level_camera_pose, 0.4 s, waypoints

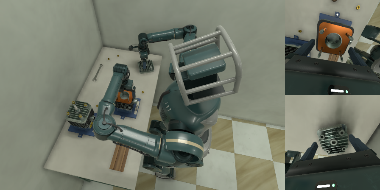R 13 947 911, 1 100 -1, -20 1 98, 102. L -102 846 555, -1 100 0, 98 1 -21, 110. Base. Camera 1016, 1 84 54, 100 -1 0
R503737478501600499480501598102 L474711389499600500598501479110 B500500500

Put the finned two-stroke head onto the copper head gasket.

R500746477501600499479501598102 L467701367500600500598500480110
